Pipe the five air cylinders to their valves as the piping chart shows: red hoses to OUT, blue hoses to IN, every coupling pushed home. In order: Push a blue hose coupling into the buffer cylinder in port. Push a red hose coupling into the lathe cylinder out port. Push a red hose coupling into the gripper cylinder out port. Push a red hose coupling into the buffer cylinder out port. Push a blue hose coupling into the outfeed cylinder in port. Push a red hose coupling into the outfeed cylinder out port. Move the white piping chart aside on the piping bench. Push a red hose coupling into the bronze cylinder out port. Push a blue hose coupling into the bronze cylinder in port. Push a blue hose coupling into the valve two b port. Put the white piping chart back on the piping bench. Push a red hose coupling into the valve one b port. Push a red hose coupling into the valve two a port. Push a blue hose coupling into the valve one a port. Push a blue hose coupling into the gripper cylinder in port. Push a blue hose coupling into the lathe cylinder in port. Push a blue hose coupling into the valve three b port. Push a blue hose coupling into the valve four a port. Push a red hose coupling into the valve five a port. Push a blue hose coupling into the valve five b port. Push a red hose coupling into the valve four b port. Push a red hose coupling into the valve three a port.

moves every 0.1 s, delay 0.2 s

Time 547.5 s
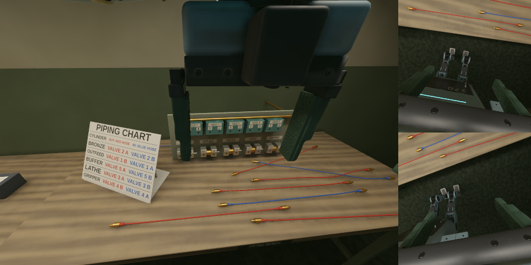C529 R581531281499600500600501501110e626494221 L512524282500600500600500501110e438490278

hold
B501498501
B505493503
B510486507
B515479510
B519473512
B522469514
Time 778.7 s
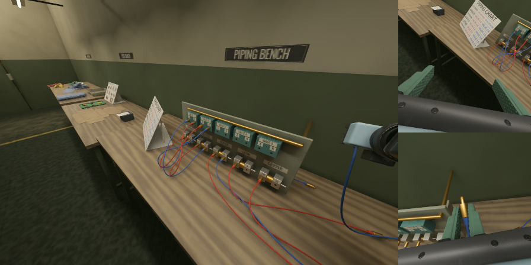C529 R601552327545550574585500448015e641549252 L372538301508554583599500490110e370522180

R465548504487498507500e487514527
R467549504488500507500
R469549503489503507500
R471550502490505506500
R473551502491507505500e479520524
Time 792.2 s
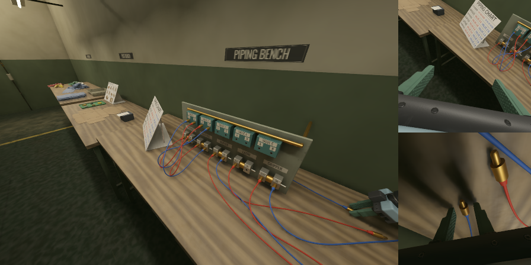C529 R656635331465588533430500429034e641569244 L372538301509554584599500490110e370522180

R506482493491499491500
R503489497488500488500
R500496500487501487500
R498500502486500487500
R498501502486500487500e493500521
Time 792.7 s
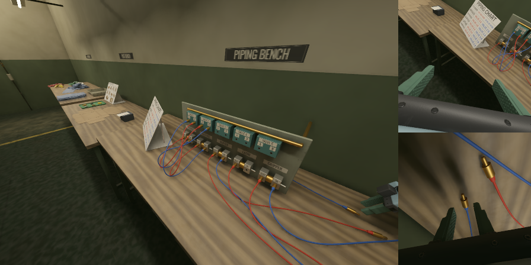C529 R659626328479595521430500429034e642564245 L372538301509554584599500490110e370522180

R498502502487500486500
R498502503487500486500
R497502503486500487500
R496503503486501487500
R496503503487501487500
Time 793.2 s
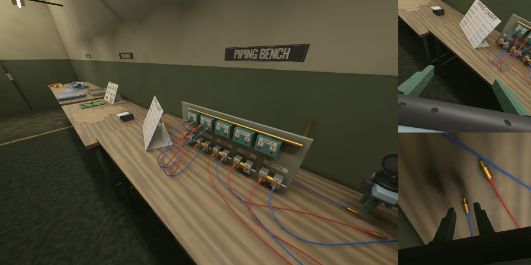C529 R658626329504600496430500429034e637565257 L372538301508554584599500490110e370522180

R497502503487500487500
R497502502487500487500
R497502502488500488500
R498501502491500491500
R498500502493500494500
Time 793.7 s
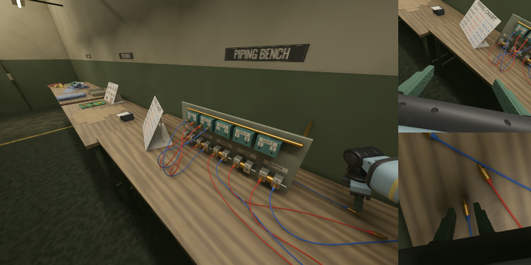C529 R656627330528592472429500430034e627568271 L372538301508554584599500490110e370522179

hold
R499500500499500499500
R501500499
hold
R500502500500500500496
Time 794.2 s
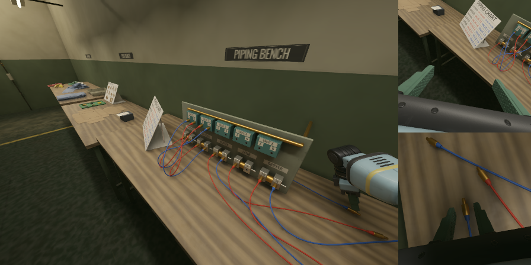C529 R656627331535587465429500430034e624568274 L372538301509554584599500490110e370522179

R500509501
R500516501
R500517501
R500515501
R500510500
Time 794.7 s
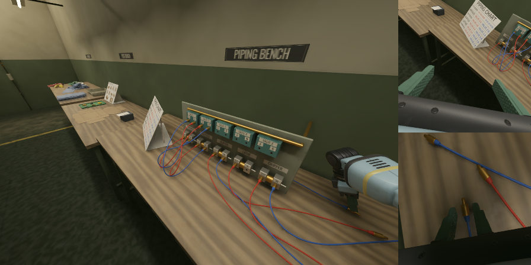C529 R656631331535587465429500430030e622571276 L372538301509554584599500490110e370522179

R500506500
hold
hold
R500500500500500500470
hold
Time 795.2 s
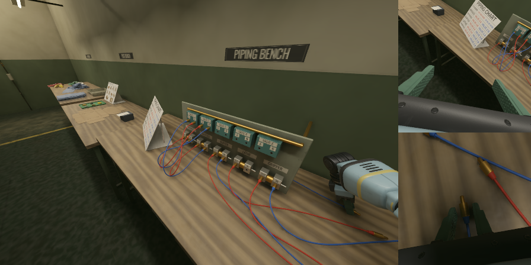C529 R656635331535587465429500430030e621572276 L372538301509554584599500490110e370522179

hold
hold
hold
hold
R501488501500498500500
R502474503500496499500
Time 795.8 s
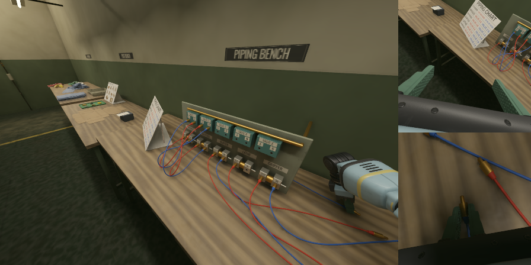C529 R656635331535587465429500430015e621572276 L372538301509554584599500490110e370522179

R505460504499492498500e510480495
R507452503496488496500e510477495
R509452502495486494500e511479494
R509457501494485492500
R510459501494484491500
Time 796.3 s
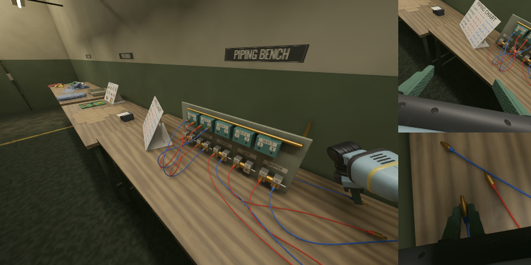C529 R658617333544584468440501420015e627563273 L372538301509554584599500490110e370522180

R510461501495484491500
R509463501495485490500
R509464502496485490500
R508465502496485489500
R508465502497485489500
